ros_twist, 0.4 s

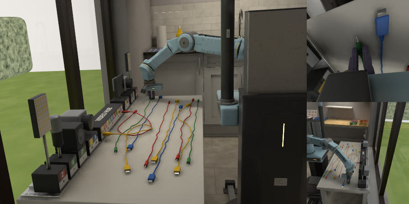R 459 594 14, 22 -1 -98, -6 -100 -1, 10. Base. Camera -1315 292 469, 95 16 -26, 14 -99 -6

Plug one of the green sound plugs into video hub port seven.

twist: {linear: {x: 0.000, y: 0.000, z: 0.057}, angular: {x: 0.00, y: 0.00, z: 0.03}}
gripper: {position: 0.000}
cmd_vel: {linear: {x: 0.000, y: 0.000}, angular: {z: 0.000}}
